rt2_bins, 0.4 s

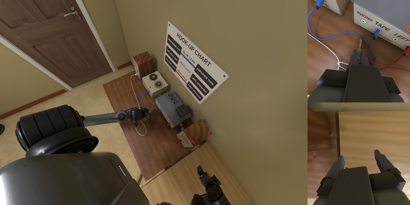R 337 -268 141, 34 0 -94, 1 -100 0, 94. L 338 272 77, 47 6 -88, 11 -99 -1, 12. Base. Head 49 66. Camera 199 45 865, 27 31 -91, 75 -66 0

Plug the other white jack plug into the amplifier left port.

0 128 128 128 128 128 128 0 139 95 128 128 128 81 254 128 128 128 128 128
